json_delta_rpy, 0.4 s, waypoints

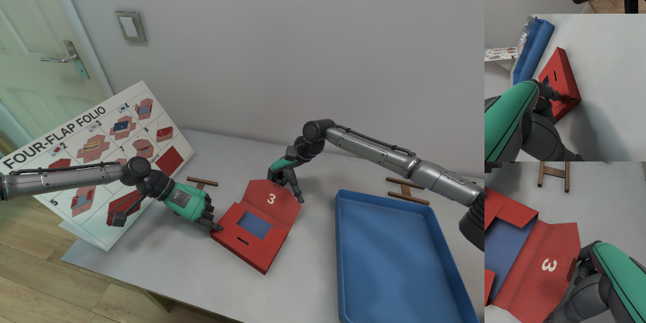R 530 -84 805, -37 -15 -92, 53 77 -34, 69, tips 17 -10 124, 14 104 124, 6 44 74, -10 40 66, -19 35 61. L 438 141 790, 27 -22 -94, 43 90 -9, 68, tips 15 9 124, 14 -104 124, 6 -43 74, -10 -40 66, -19 -34 61. Base. Head 4 38. Camera 133 6 1317, 72 6 -70, 7 -100 -1

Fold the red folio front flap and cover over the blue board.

{"right": {"position": {"x": -47.6, "y": 26.7, "z": 35.6}, "rotation": {"roll": 0.7, "pitch": 1.0, "yaw": 0.9}, "thumb": {"thumb_x": -1.1, "thumb_y": -0.5, "thumb_z": -0.2}, "index": {"index_x": 0.7, "index_y": 0.5, "index_z": -0.7}, "middle": {"middle_x": 0.0, "middle_y": 0.0, "middle_z": 0.1}, "ring": {"ring_x": -0.1, "ring_y": 0.1, "ring_z": 0.0}, "little": {"little_x": 0.6, "little_y": 0.0, "little_z": 0.0}}, "left": {"position": {"x": 0.8, "y": 0.0, "z": -2.1}, "rotation": {"roll": 0.7, "pitch": -0.2, "yaw": 0.2}, "grip": 0.69, "thumb": {"thumb_x": -0.2, "thumb_y": -0.3, "thumb_z": 0.0}, "index": {"index_x": 0.4, "index_y": 1.2, "index_z": 0.5}, "middle": {"middle_x": 0.0, "middle_y": 0.0, "middle_z": 0.1}, "ring": {"ring_x": -0.1, "ring_y": 0.1, "ring_z": -0.7}, "little": {"little_x": 0.4, "little_y": 0.0, "little_z": 0.1}}, "base": {"forward": 0.1, "left": 0.3, "turn_left": 0.0}}
